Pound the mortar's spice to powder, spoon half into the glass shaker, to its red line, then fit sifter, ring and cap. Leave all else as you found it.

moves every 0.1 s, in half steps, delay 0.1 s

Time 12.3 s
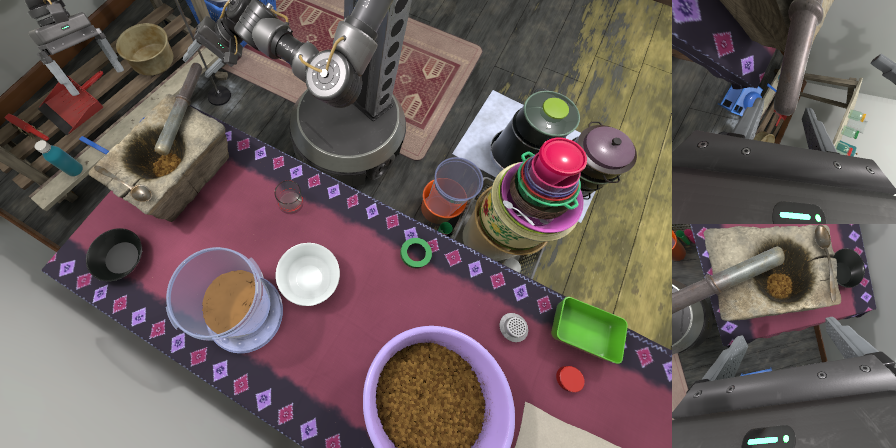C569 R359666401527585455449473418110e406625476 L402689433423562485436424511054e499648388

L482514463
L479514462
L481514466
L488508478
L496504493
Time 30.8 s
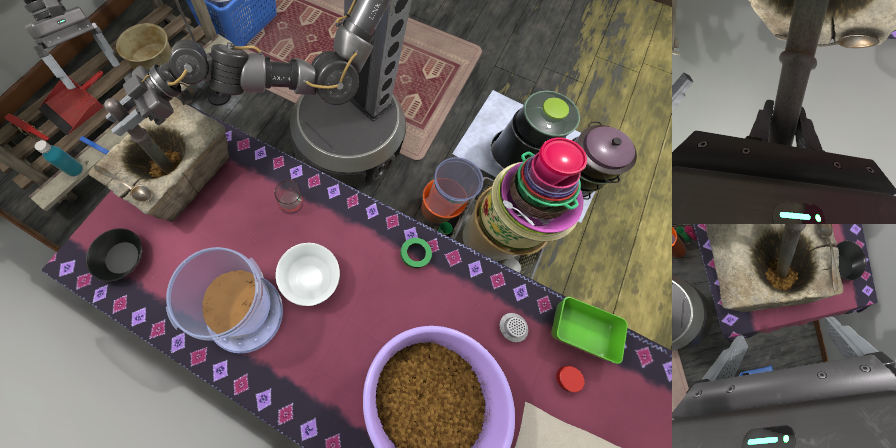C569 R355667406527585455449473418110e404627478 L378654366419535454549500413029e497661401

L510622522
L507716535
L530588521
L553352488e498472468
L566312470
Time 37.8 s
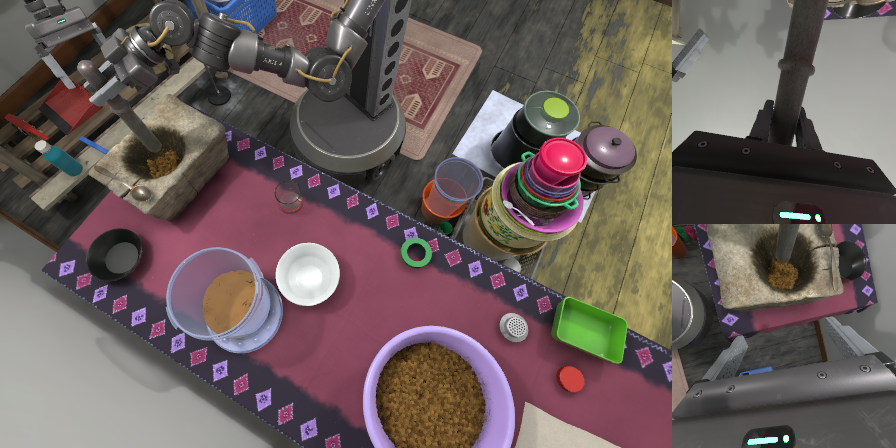C569 R355666406527585455449473418110e404627478 L378641370419536454549500413029e494656399

hold
L519492456
L530516419
L521630455
L503710534
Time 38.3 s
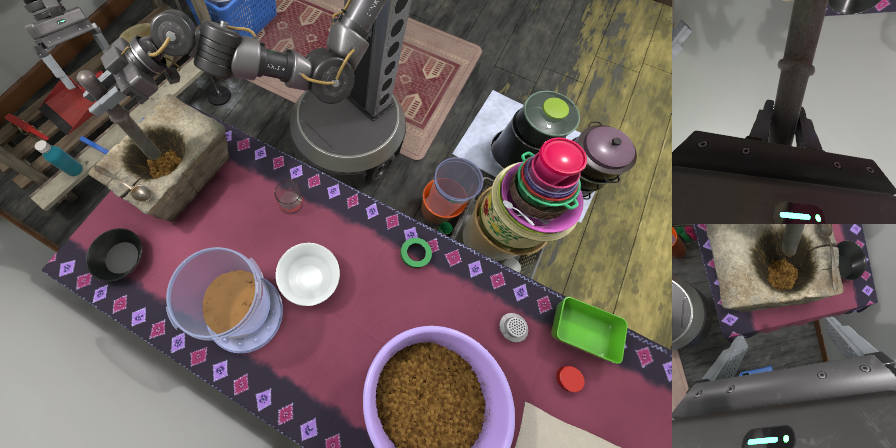C569 R355666406527585455449473418110e404627478 L380641361418534453550500413029e496656397

L497576565
L506346538
L515302508e452440469
L517410508
L507622519
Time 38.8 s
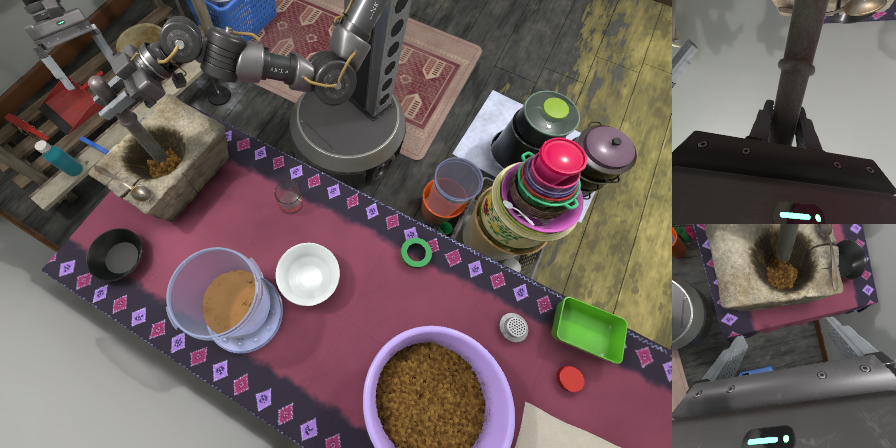C569 R354667406527585455449473418110e404627478 L380642366418534454549500413029e496658399

L500720531
L523598525
L551356503
L571302485e488466464
L565380487
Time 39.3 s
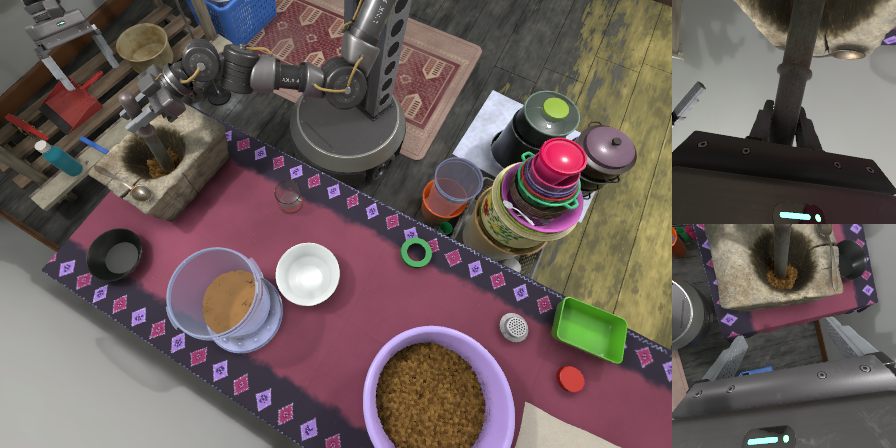C569 R354667405527585455449473418110e404627478 L384657369419535454549500413029e503665401

L516556500
L457676509
L437668519
L466466519
L498300517
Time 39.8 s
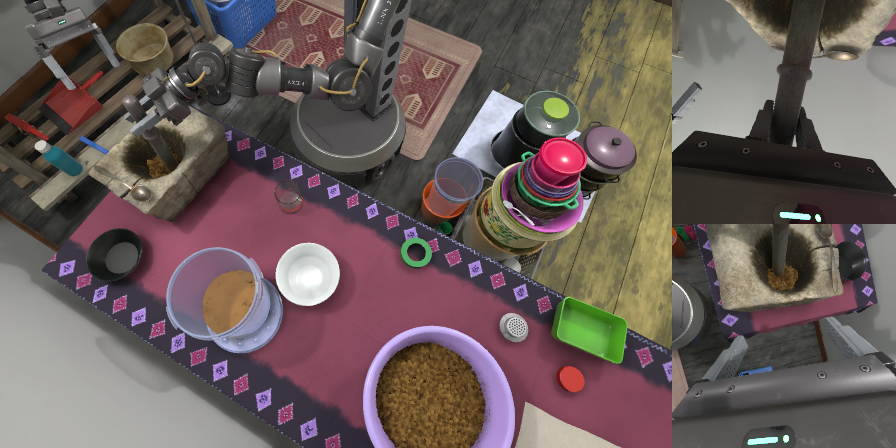C569 R355667405527585455449473418110e404627478 L384667369418534454549501413029e505667403

L514308515
L509464518
L481658513501500502500
L473714514
L501554527e509512510
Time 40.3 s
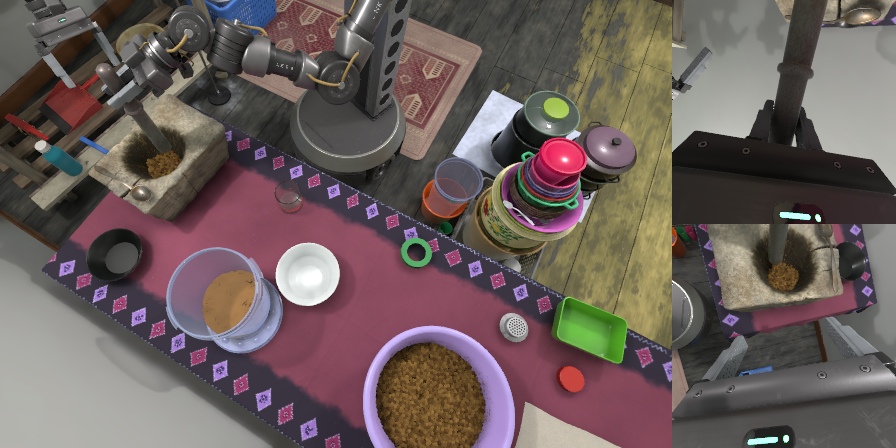C569 R355666406527585455449472418110e404627478 L382651372418535454549501413029e499663402

L533340545e474468482
L550300555
L546384548
L512554513
L470676467
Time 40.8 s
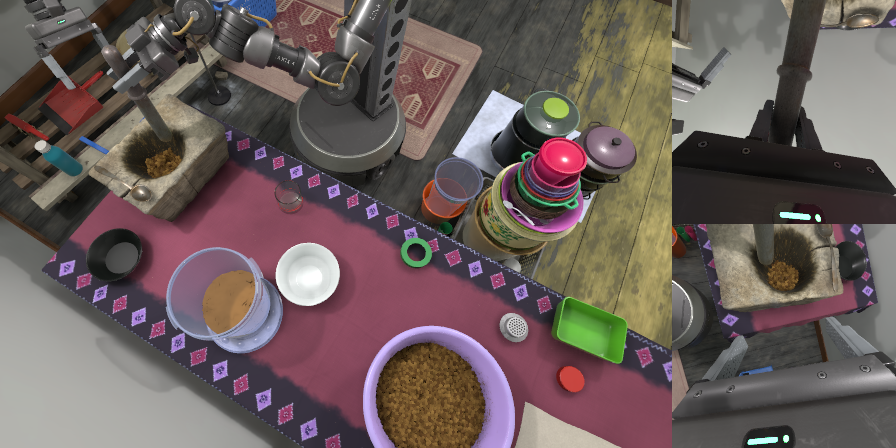C569 R355666406527585455449473418110e404627478 L387642380419535454549500413029e499663402

L459676449
L474468472e464470491
L492300508e431434475
L499304521
L500462516
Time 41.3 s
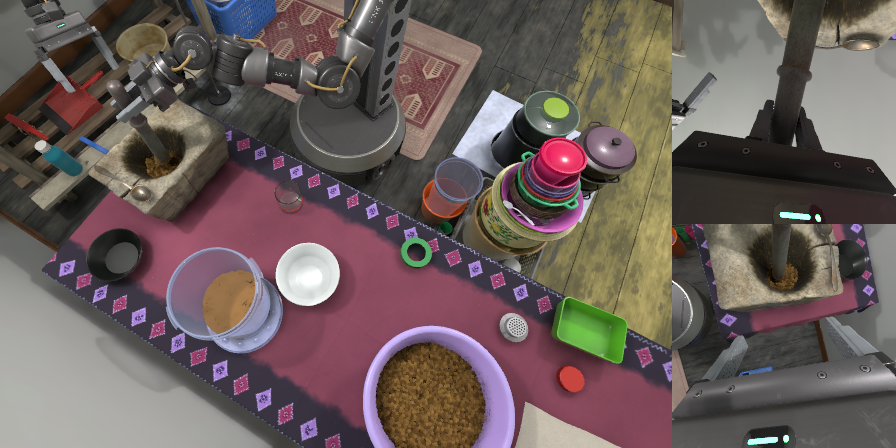C569 R354667404527585455449473418110e404627478 L380650373418535454549500413029e498661401

L485646490
L477706477
L480542510
L482320555e434444493
L482296581
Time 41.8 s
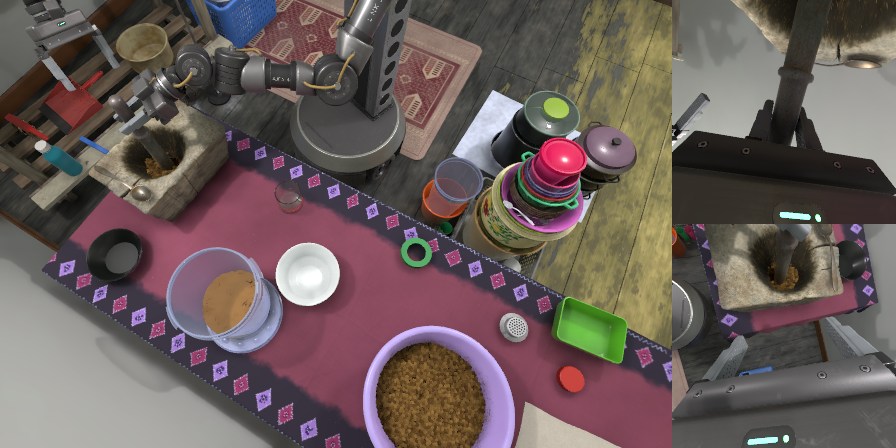C569 R355667405527585455449473418110e404627478 L376666372419535453550499413029e498664404

L491416560
L509624495
L524696436e563552504
L523560438e528512490
L501334481e459448478
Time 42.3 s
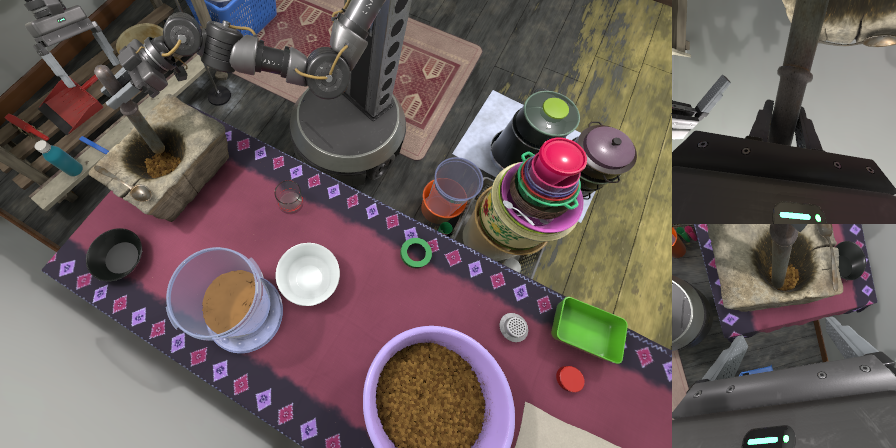C569 R355666406527585455449473418110e404627478 L376663377419535453550497413029e497663404

L491294513e440438483
L498416515
L506628490
L508708461
L486562471
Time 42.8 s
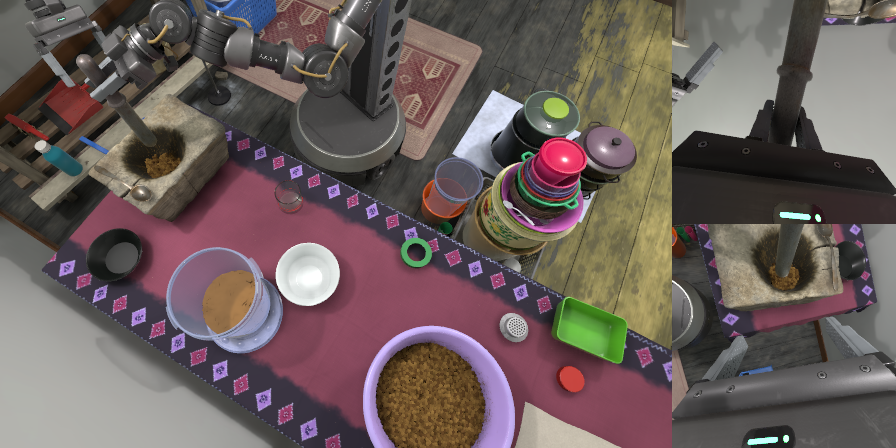C569 R355666407527585454449472419110e404627478 L374649375418534454549501413029e494658401

L451330501e418418487
L435298528
L456416528
L519624509
L569698486
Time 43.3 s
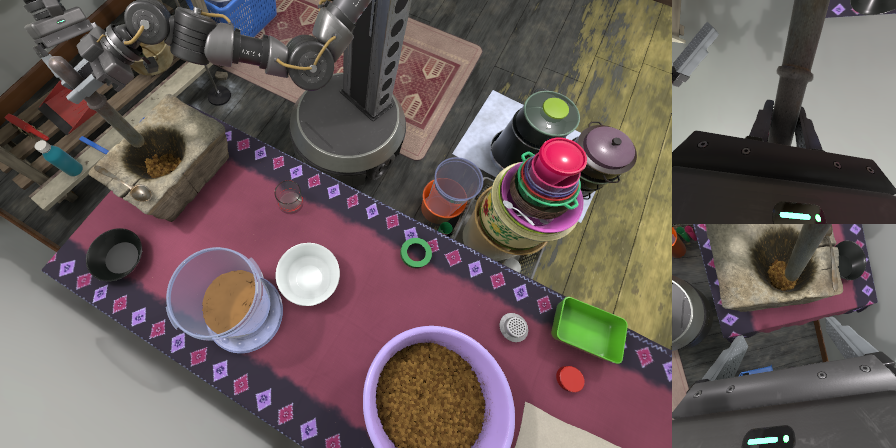C569 R355666406527585455449472418110e404627478 L365642373419535454549500413029e484650402

L569550477e554534486
L528332490e482452465
L499294504501500504500
L502424508
L519634501
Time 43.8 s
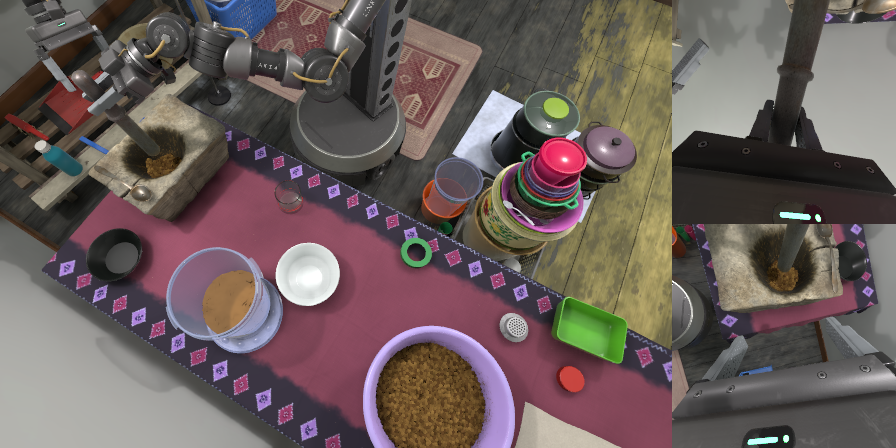C569 R355667405527585455449473418110e404627477 L374642369419535454550500413029e491653399

L534712481
L517562462
L481328451e443420464
L461300457e421396461
L472422479
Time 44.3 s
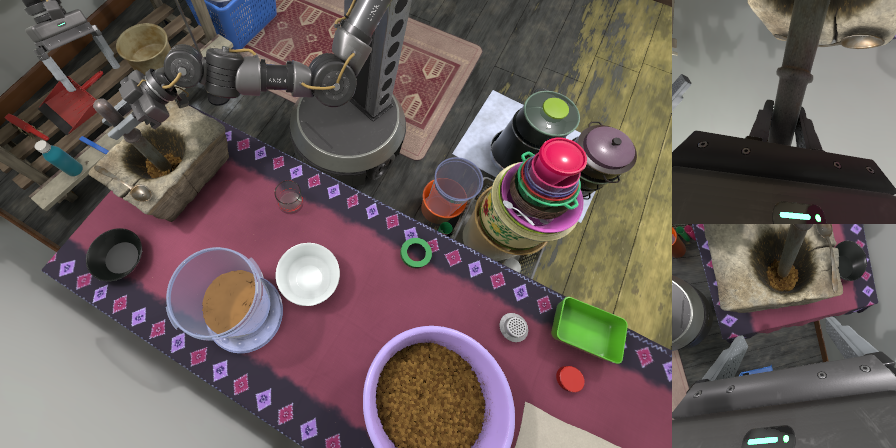C569 R355667404527585455449473418110e404627478 L374654362419535454550501413029e495657399

L511626518
L543698546
L547548545
L527324517e479458475
L512292499
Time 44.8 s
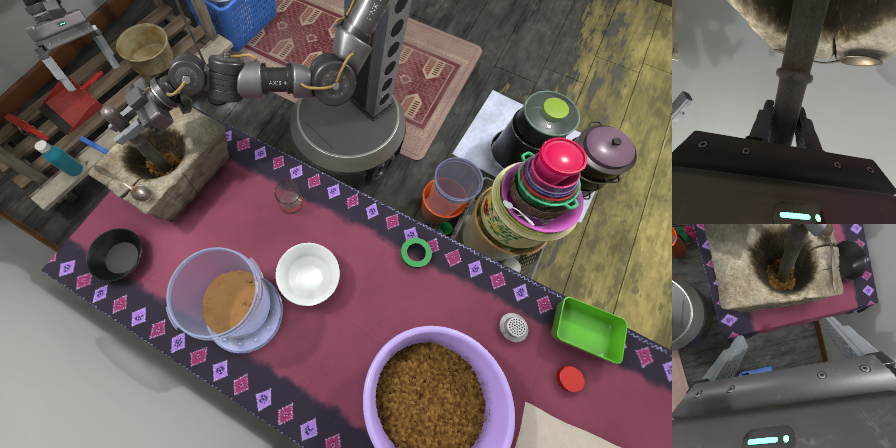C569 R355667405527585455449473418110e404627478 L376666366419536454549501413029e498662402

L512428505
L517638516
L525714522
L521552525
L507318519e456450481
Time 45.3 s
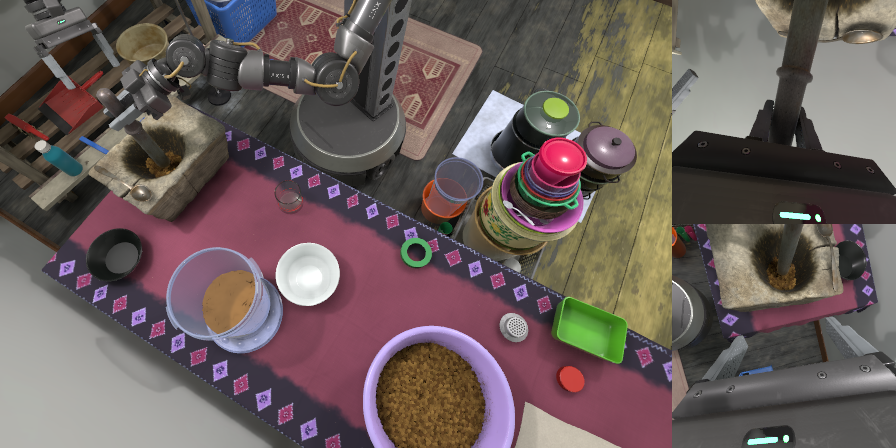C569 R355667405527585455449473418110e404627478 L379665368419536454550500413029e501663401

L502290514e441434474
L503398512
L503486505
hold
hold
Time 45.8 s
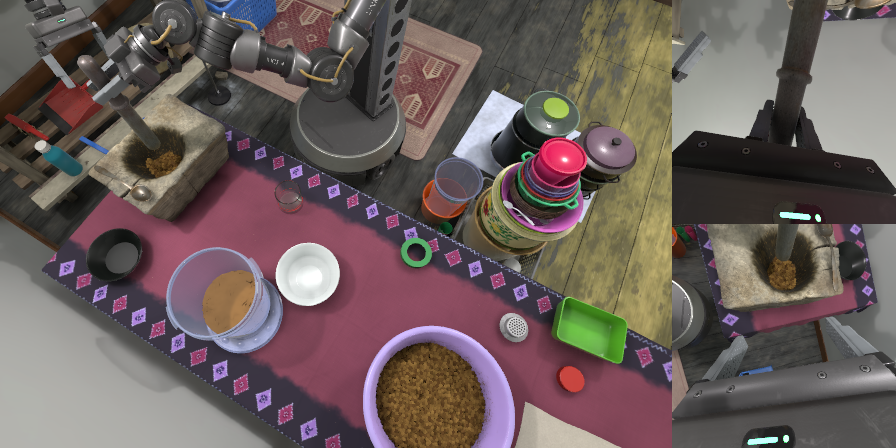C569 R355666406527585455449473418110e404627478 L379641370419535454550500413029e495656398

L521490478
L544496432
L538580440
L503704505
L483648559
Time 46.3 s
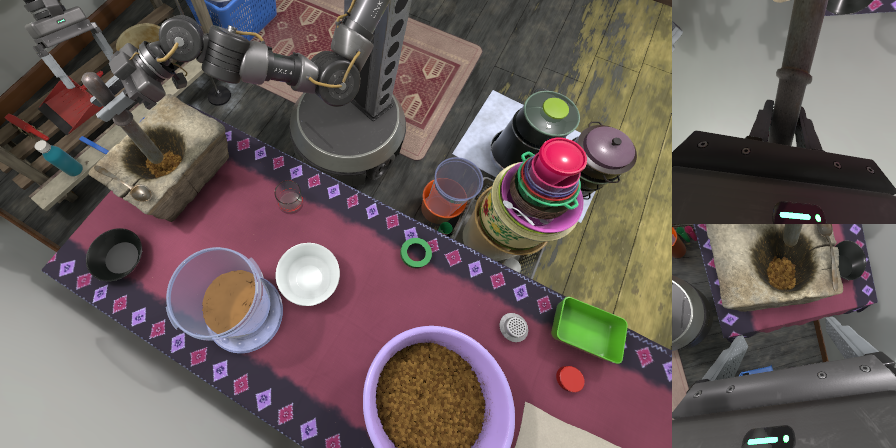C569 R355666406527585455449473418110e404627478 L383644360418534453550500413029e500658396

L491420550
L510288516e447440471
L519338509
L513542517
L491712527
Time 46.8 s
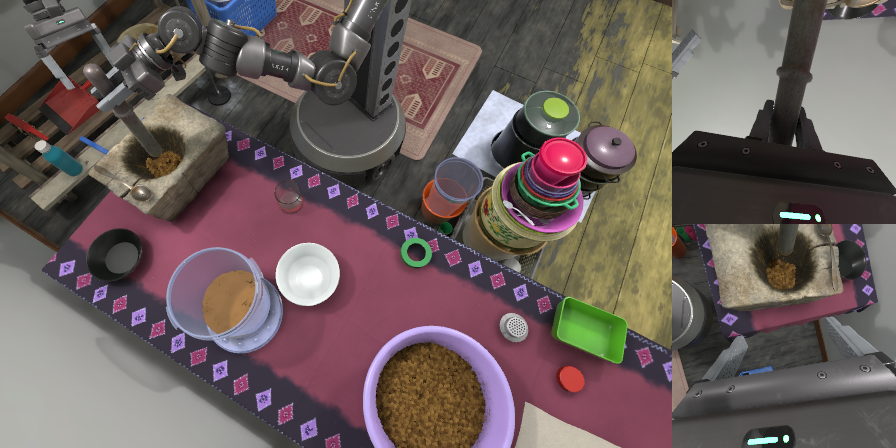C569 R355666406527585455449473418110e404627478 L382640367419535454550500413029e497658399

L504674530
L538454519
L568300507
L571326502e490474478
L546470502
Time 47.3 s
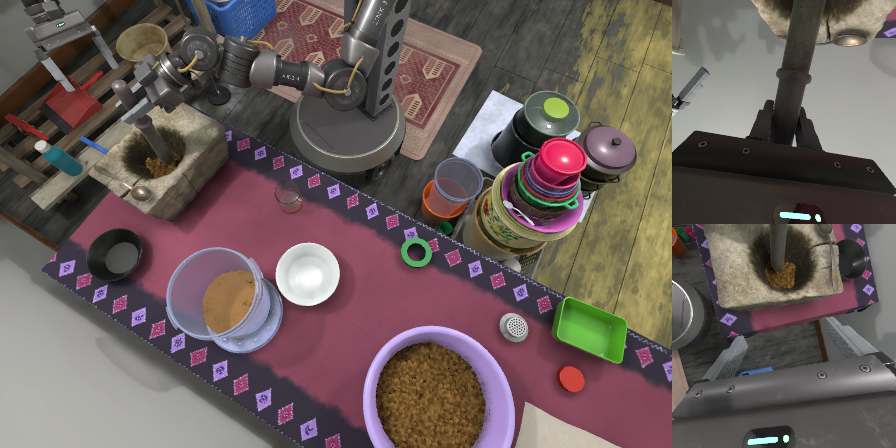C569 R354667405527585455449473418110e404627478 L386649370418535454550500413029e503664400

L482630501
L436706501
L446572508
L479346516
L509284518
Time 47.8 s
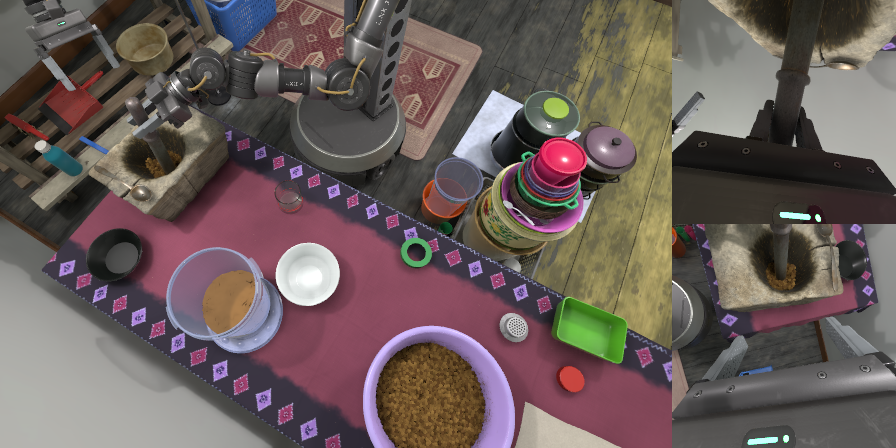C569 R354667405527585455449473418110e404627478 L383667370418534454550501413029e505667403

L513384519
L492592515
L468722502e526542528
L484636519e515528519
L516402543e480482493
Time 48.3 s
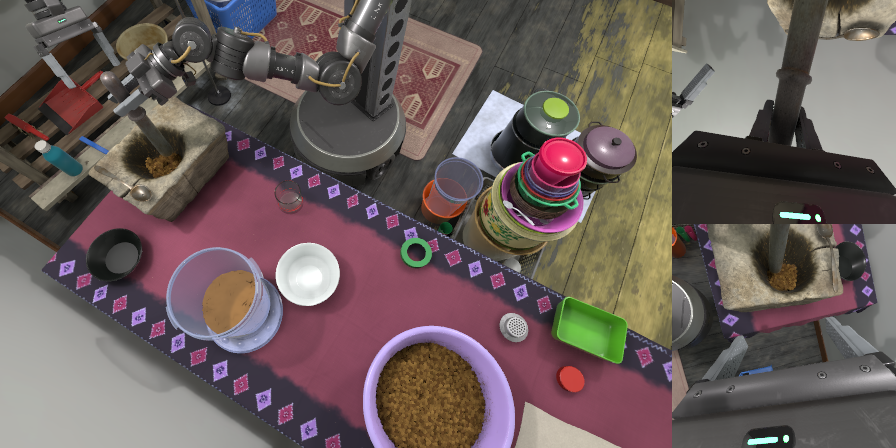C569 R355666406527585455449473418110e404627478 L380661373419535454550501413029e501664403

L537284569e462460483
L542338565e474472488
L523506531
L486654473
L468698436
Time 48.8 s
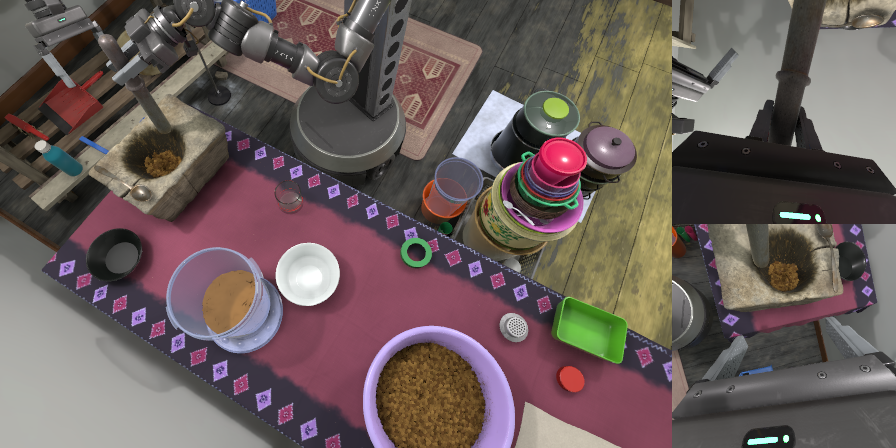C569 R355666406527585455449472418110e404627478 L386643383418535454549500413029e499662401

L475544459e485492500
L486314493e436438478
L498282523e433438483
L504418522e470476498
L493626498e520526513
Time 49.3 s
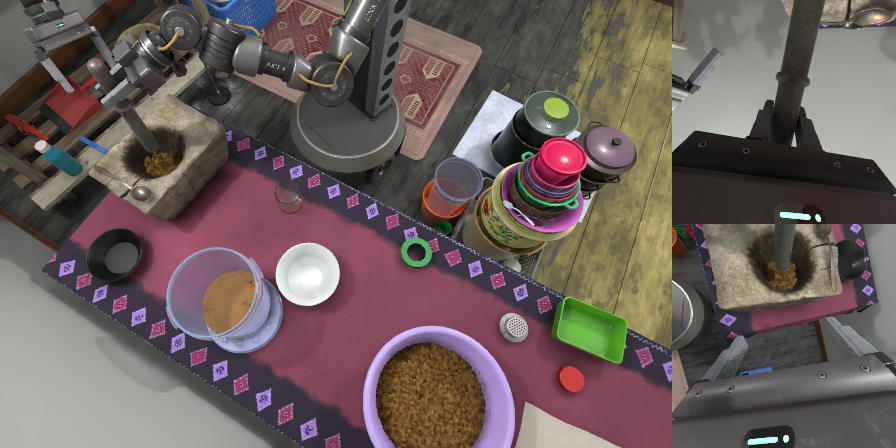C569 R354667405527585455449473418110e404627477 L379642374419535454550500413029e495658400

L482716470e528540526
L475582492e492506515
L469344539e431444496
L468288575
L482396565
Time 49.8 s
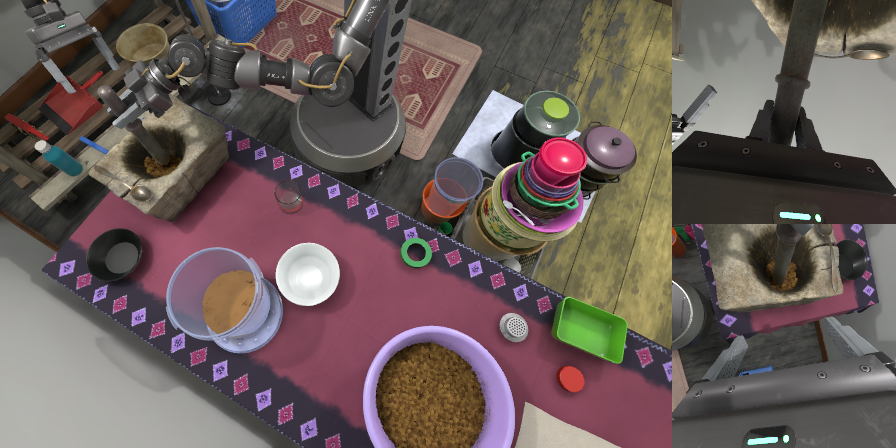C569 R354668404527585456449474418110e404627478 L374657374419536453550500413029e495660402

L512604507
L537698445
L534574435e541520485
L507350473e469452471
L490280509e440430477
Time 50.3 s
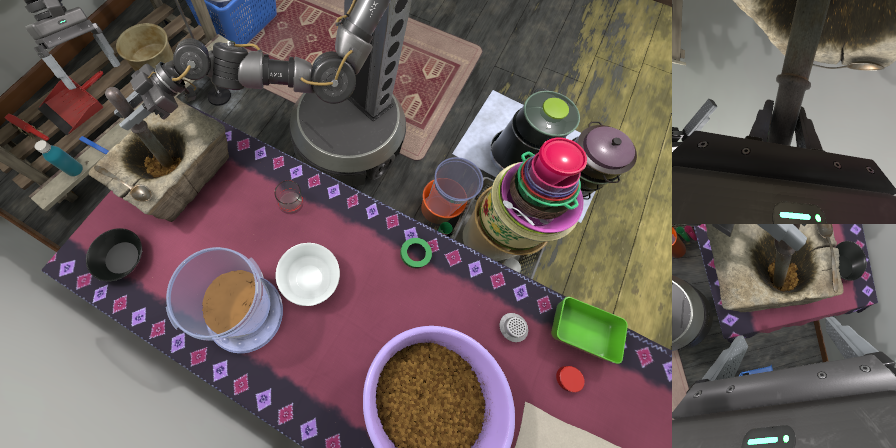C569 R355667405527585455449473418110e404627478 L376668373419536453550498413029e498663403

L498398517e467466494
L512612497e527530509
L517712464e549556520
L494584462e502506506
L454350483e424424485
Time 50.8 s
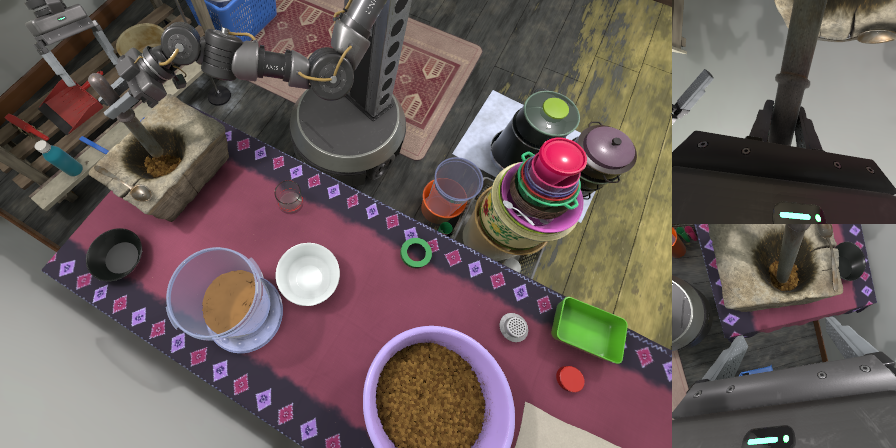C569 R355666406527585455449472418110e404627478 L376663372419535454550501413029e497661402

L433284512e397398488
L451398519
L512602515
L568702498
L572576491e562548492
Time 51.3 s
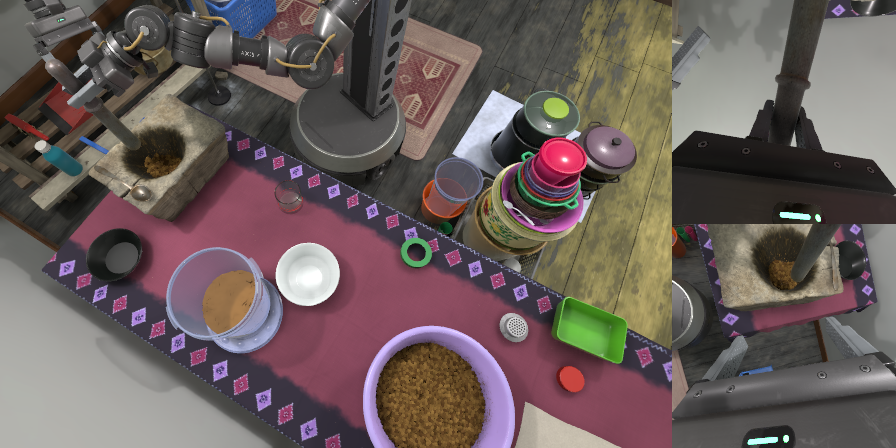C569 R355666407527585454449472419110e404627478 L365648371418534454549501413029e487652402

L532344489e489460466
L501278502e452430469
L504402507
L520616505
L534718489
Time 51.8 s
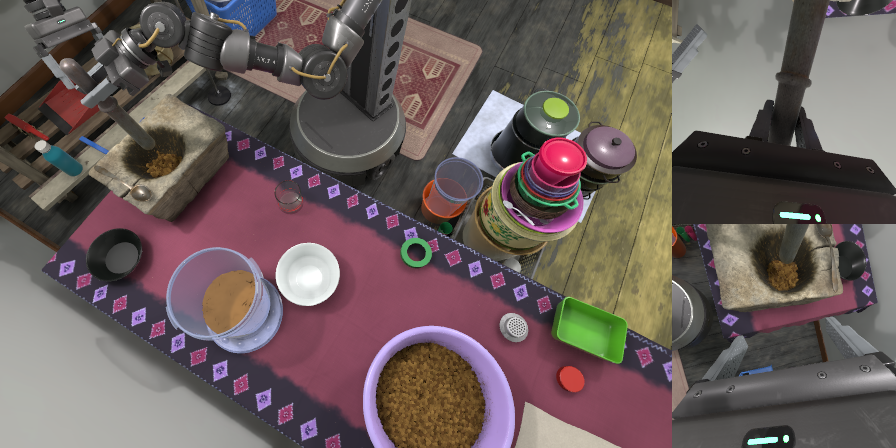C569 R355666406527585455449472418110e404626478 L374641369419535454549500413029e491653398

L524586467e526520497
L495344450e457430462
L477288446e430400455
L481404468
L506610515
